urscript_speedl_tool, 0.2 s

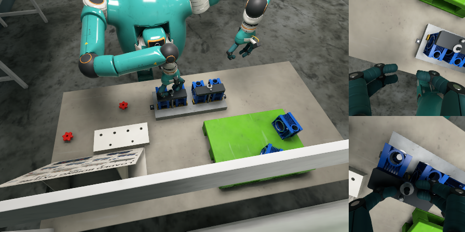R -24 692 532, 0 100 -1, 77 0 64, 35, tips 0 -27 129, 12 24 130, -12 26 130. L 293 601 670, 0 100 0, -91 0 -42, 33, tips 0 26 129, 12 -25 131, -12 -24 130. Base. Camera 822, -1 87 50, 100 1 0

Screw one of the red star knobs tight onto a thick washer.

speedl(in_tool([0.000, 0.000, 0.000, 0.00, 0.00, 0.00]), a=5) # right
rq_move(186) # right
set_thumb([0.000, 0.014, -0.003]) # right
set_index([0.000, 0.000, 0.000]) # right
set_middle([0.000, -0.011, 0.000]) # right
speedl(in_tool([0.000, 0.000, 0.000, 0.00, 0.00, 0.00]), a=5) # left
rq_move(188) # left
set_thumb([0.000, 0.000, 0.000]) # left
set_index([0.000, 0.000, 0.000]) # left
set_middle([0.000, 0.000, 0.000]) # left
set_base([0.000, 0.000, 0.00])
